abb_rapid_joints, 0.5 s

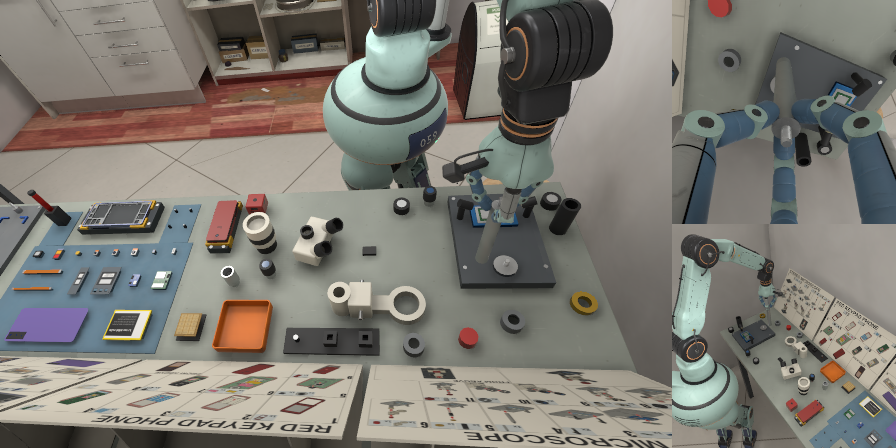R joints 32 21 103 4 53 -160, 406 -252 1050, 0 1 -100, -58 81 1, 14, tips 0 -13 146, 13 8 146, -15 9 146. Torso joints 311. Base. Camera 549 -637 1514, -52 34 -79, 67 73 -13
MoveAbsJ [32.1,20.7,102.5,3.8,53.0,-159.7], vmax, fine, tool0;
g_MoveTo 14.4;
Set_thumb [0.0,-12.8,145.6];
Set_index [13.0,7.9,145.8];
Set_middle [-15.2,8.9,145.7];
Set_torso [310.7];
Set_base [0.0,0.0,0.0];

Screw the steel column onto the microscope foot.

MoveAbsJ [25.0,22.1,104.1,4.0,50.0,-161.1], vmax, fine, tool0;
g_MoveTo 32.5;
Set_thumb [0.0,18.9,122.8];
Set_index [-24.8,-14.1,109.9];
Set_middle [22.6,-13.1,109.9];
Set_base [-0.2,0.0,0.0];
